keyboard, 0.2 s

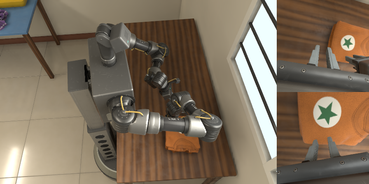R 151 1312 587, 0 100 0, 29 0 -96, 27. L 166 1245 727, 44 89 -8, -4 -7 -100, 20. Base. Camera 1427, -4 85 53, 100 4 0

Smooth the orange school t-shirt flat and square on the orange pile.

R> a3 f2 w10
